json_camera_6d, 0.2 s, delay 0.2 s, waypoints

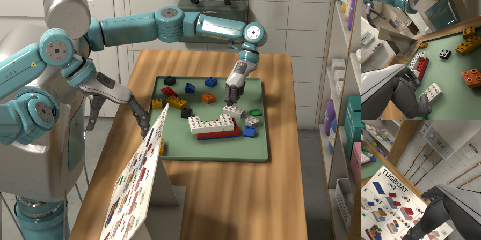R -137 15 1300, 1 84 54, 100 4 -9, 96, tips 15 -12 123, 21 106 124, 4 106 125. L 172 -54 1900, 2 84 54, 50 -47 73, 15, tips 18 -26 107, 17 -68 108, 7 -43 74. Base. Camera 1036, -1 -84 -54
{"right": {"position": [-0.137, 0.015, 1.300], "rotation": [0.094, -0.541, 0.836, 0.995, 0.039, -0.087], "gripper": 0.096, "thumb": [0.015, -0.012, 0.123], "index": [0.021, 0.106, 0.124], "middle": [0.004, 0.106, 0.125]}, "left": {"position": [0.172, -0.054, 1.900], "rotation": [-0.868, -0.256, 0.424, 0.496, -0.475, 0.727], "gripper": 0.015, "thumb": [0.018, -0.026, 0.107], "index": [0.017, -0.068, 0.108], "middle": [0.007, -0.043, 0.074]}, "base": [0.000, 0.000, 0.000]}

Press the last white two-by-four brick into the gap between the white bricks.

{"right": {"position": [-0.137, 0.015, 1.301], "rotation": [0.094, -0.541, 0.836, 0.995, 0.039, -0.087], "gripper": 0.096, "thumb": [0.015, -0.012, 0.123], "index": [0.021, 0.106, 0.124], "middle": [0.004, 0.106, 0.125]}, "left": {"position": [0.172, -0.048, 1.905], "rotation": [-0.870, -0.255, 0.423, 0.494, -0.480, 0.725], "gripper": 0.015, "thumb": [0.018, -0.027, 0.107], "index": [0.017, -0.068, 0.108], "middle": [0.007, -0.044, 0.073]}, "base": [0.000, 0.001, 0.000]}
